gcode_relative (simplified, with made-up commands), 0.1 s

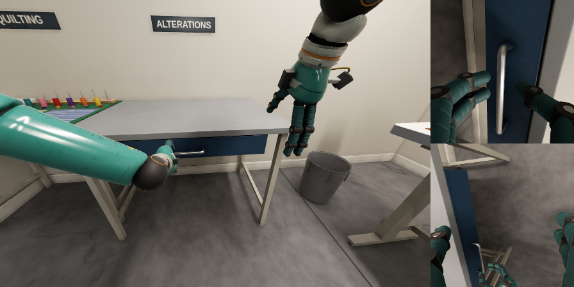R 505 -201 860, 37 0 -93, -93 0 -37, 126, tips 0 -73 146, 12 73 147, -12 73 147. L 660 107 695, 92 0 -40, 40 -1 92, 29, tips 0 24 146, 12 -23 147, -12 -22 147. Base. Head -6 29. Camera 193 -9 991, 87 -9 -48, -10 -100 0

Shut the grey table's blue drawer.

T1 G91 G1 X-1.5 Y-1.7 Z0.8
T1 M100 (thumb) 0.0 1.6 -0.1
T2 G91 G1 X-7.9 Y3.1 Z4.6 A0.0 B0.5 C0.0 S62.5
T2 M100 (thumb) 0.0 8.8 0.1
T2 M100 (index) 0.0 -7.8 0.0
T2 M100 (middle) 0.0 -7.9 0.0
